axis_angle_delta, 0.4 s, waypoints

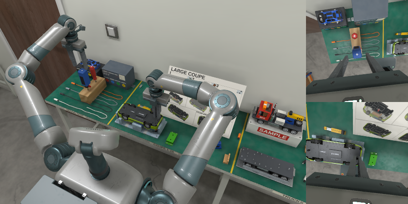R 521 7 915, 0 0 -100, 0 -100 0, 8. L 569 514 1063, 0 0 -100, 2 -100 0, 70. Base. Camera -214 -372 1880, 61 33 -72, 44 -90 -4

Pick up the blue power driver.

right position: 0.0 -0.1 -1.2; gripper: 0.6
left position: 0.0 0.0 0.0
base: 0.0 0.0 0.0
